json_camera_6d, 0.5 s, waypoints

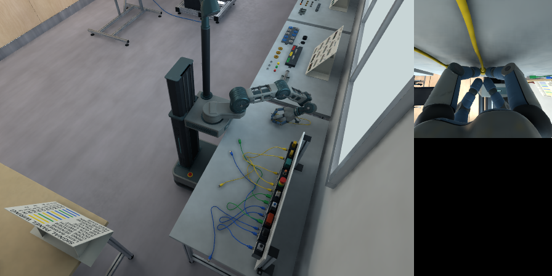R 482 -143 1781, -76 20 62, -61 13 -78, 15, tips 0 -20 157, 19 0 157, 0 14 155, -14 0 155. Base. Camera 1385, -1 -59 -81
{"arm": {"position": [0.482, -0.143, 1.781], "rotation": [0.241, 0.970, -0.021, -0.609, 0.134, -0.782], "gripper": 0.015, "thumb": [0.000, -0.020, 0.157], "index": [0.019, 0.000, 0.157], "middle": [0.000, 0.014, 0.155], "ring": [-0.014, 0.000, 0.155]}, "base": [0.000, 0.000, 0.000]}

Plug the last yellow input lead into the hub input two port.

{"arm": {"position": [0.446, -0.155, 1.743], "rotation": [0.402, 0.915, -0.012, -0.525, 0.220, -0.822], "gripper": 0.015, "thumb": [0.000, -0.017, 0.155], "index": [0.016, 0.000, 0.155], "middle": [0.000, 0.016, 0.155], "ring": [-0.016, 0.000, 0.155]}, "base": [0.000, 0.000, 0.000]}
